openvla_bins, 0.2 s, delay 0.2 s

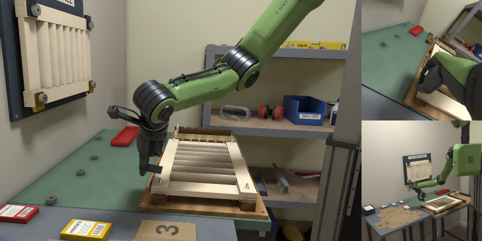R -92 117 703, -15 95 27, 4 -26 96, 18, tips 16 25 124, 15 70 125, 7 44 63, -10 43 55. Base. Camera 364, 4 -97 -23

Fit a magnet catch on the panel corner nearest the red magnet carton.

129 129 128 128 129 128 6 128 128 128 128 128 128 128 128 128 128 128 128 128 128 128
